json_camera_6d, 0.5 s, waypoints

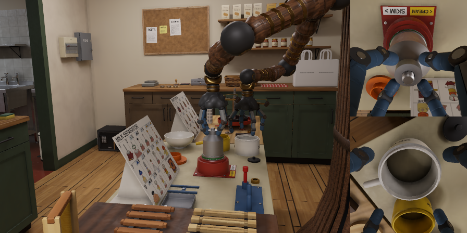R 389 67 1828, 3 98 19, -99 6 -14, 147, tips 0 -83 179, 83 0 179, 0 84 179, -83 0 179. L 174 64 1548, 2 98 19, 55 15 -82, 53, tips 0 36 178, 36 0 178, 0 -36 178, -36 0 178. Base. Camera 1337, -3 -98 -19
{"right": {"position": [0.389, 0.067, 1.828], "rotation": [0.143, 0.179, -0.973, -0.989, 0.056, -0.135], "gripper": 0.147, "thumb": [0.000, -0.083, 0.179], "index": [0.083, 0.000, 0.179], "middle": [0.000, 0.084, 0.179], "ring": [-0.083, 0.000, 0.179]}, "left": {"position": [0.174, 0.064, 1.548], "rotation": [0.833, -0.121, 0.540, 0.553, 0.145, -0.821], "gripper": 0.053, "thumb": [0.000, 0.036, 0.178], "index": [0.036, 0.000, 0.178], "middle": [0.000, -0.036, 0.178], "ring": [-0.036, 0.000, 0.178]}, "base": [0.000, 0.000, 0.000]}

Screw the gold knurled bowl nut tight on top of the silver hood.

{"right": {"position": [0.389, 0.067, 1.827], "rotation": [0.143, 0.180, -0.973, -0.989, 0.056, -0.135], "gripper": 0.148, "thumb": [0.000, -0.083, 0.179], "index": [0.083, 0.000, 0.179], "middle": [0.000, 0.083, 0.179], "ring": [-0.083, 0.000, 0.179]}, "left": {"position": [0.178, 0.022, 1.535], "rotation": [0.721, -0.147, 0.677, 0.692, 0.123, -0.711], "gripper": 0.055, "thumb": [0.000, 0.037, 0.179], "index": [0.037, 0.000, 0.179], "middle": [0.000, -0.037, 0.179], "ring": [-0.038, 0.000, 0.179]}, "base": [0.000, 0.000, 0.000]}
